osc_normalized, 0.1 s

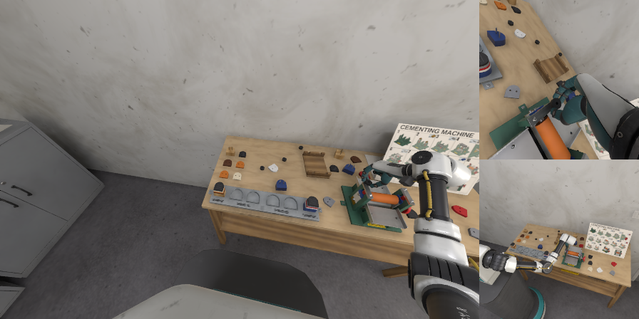R 540 -451 160, 0 2 -100, 86 51 1, 17, tips 15 29 124, 24 62 125, 6 60 125, -10 43 56, -22 42 51. Base. Camera 71 9 727, 65 13 -75, 19 -98 0

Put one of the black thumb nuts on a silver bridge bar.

[-0.001, 0.003, -0.007, 0.000, 0.000, 0.000, 0.95, 0.000, 0.000, 0.000, 0.000, 0.000, 0.000, 0.000, 0.000, 0.000, 0.000, 0.000, 0.000, 0.000, 0.000, 0.000, 0.000, 0.000, 0.000]
